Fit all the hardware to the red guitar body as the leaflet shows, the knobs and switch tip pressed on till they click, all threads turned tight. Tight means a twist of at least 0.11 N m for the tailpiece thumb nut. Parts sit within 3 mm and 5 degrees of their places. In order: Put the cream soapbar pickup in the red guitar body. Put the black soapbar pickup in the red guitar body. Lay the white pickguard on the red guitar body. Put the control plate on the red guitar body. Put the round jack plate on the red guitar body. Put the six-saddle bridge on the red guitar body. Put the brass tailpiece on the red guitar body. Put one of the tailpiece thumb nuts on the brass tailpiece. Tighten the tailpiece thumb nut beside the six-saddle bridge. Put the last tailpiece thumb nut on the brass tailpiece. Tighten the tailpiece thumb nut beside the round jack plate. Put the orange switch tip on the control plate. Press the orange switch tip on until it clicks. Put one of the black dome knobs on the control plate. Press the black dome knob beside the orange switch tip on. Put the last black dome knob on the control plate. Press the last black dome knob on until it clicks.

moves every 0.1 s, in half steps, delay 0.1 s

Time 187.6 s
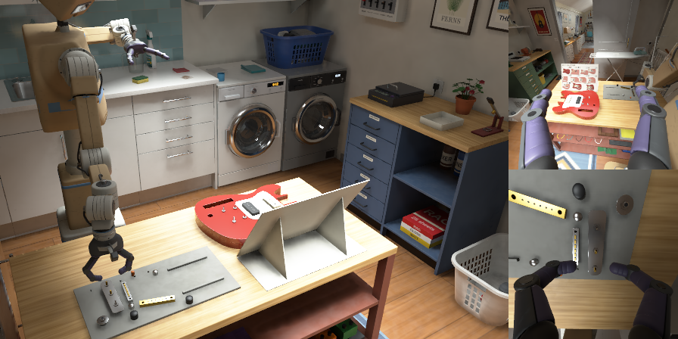C527 R401716514500600500414500450045t500469630i500531631e378656578 L402602694560521423421500438126t500575646i500426647e344599800

hold
hold
hold
hold
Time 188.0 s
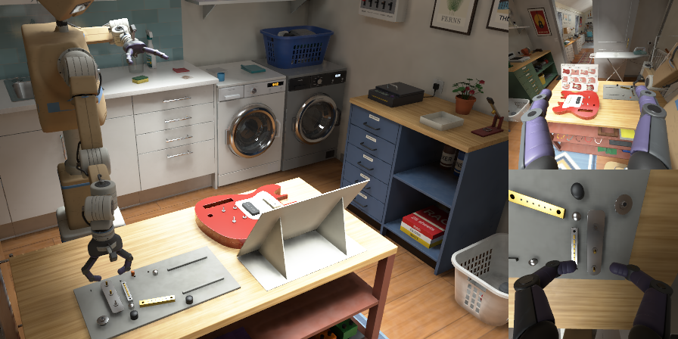C527 R401716514500600500414500450045t500469630i500531631e378655577 L401602693560521423421500438126t500575646i500426647e344599800

hold
hold
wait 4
R495496497
hold
